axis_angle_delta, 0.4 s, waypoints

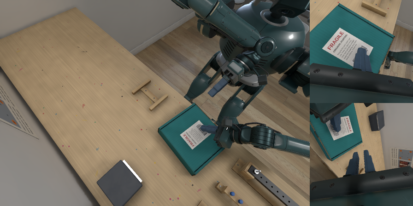R 373 21 220, 76 -10 -65, 64 -8 76, 14. L 430 83 78, 16 -69 -70, -98 -21 -1, 0. Base. Camera 761 78 710, -37 -31 -88, -71 70 5

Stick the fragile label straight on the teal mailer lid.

right position: 0.0 0.0 0.0
left position: -1.0 0.2 -1.5; rotation: -0.01 0.03 -1.00 0.4
base: 0.0 0.0 0.0
